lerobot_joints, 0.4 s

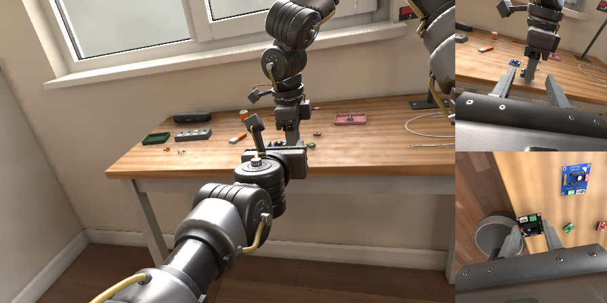R joints -20 134 14 126 -55 25 149, 391 -430 38, 0 0 -100, -2 -100 0, 41. L joints 88 -8 -96 96 -4 -13 -91, 395 -334 92, -1 -99 -17, -100 1 0, 56. Torso joints 457. Camera 276 243 386, 35 -83 -43, -93 -29 -20
{"right_j1.pos": -19.9, "right_j2.pos": 133.7, "right_j3.pos": 14.3, "right_j4.pos": 126.3, "right_j5.pos": -55.2, "right_j6.pos": 25.1, "right_j7.pos": 149.1, "right_grip.pos": 37, "left_j1.pos": 87.9, "left_j2.pos": -8.0, "left_j3.pos": -96.1, "left_j4.pos": 95.5, "left_j5.pos": -3.8, "left_j6.pos": -13.3, "left_j7.pos": -90.7, "left_grip.pos": 51, "t1.pos": 456.6}

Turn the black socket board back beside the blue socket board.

{"right_j1.pos": -17.9, "right_j2.pos": 134.2, "right_j3.pos": 13.8, "right_j4.pos": 124.7, "right_j5.pos": -56.3, "right_j6.pos": 27.8, "right_j7.pos": 145.3, "right_grip.pos": 28, "left_j1.pos": 87.9, "left_j2.pos": -8.0, "left_j3.pos": -96.1, "left_j4.pos": 95.5, "left_j5.pos": -3.8, "left_j6.pos": -13.3, "left_j7.pos": -90.7, "left_grip.pos": 51, "t1.pos": 456.6}
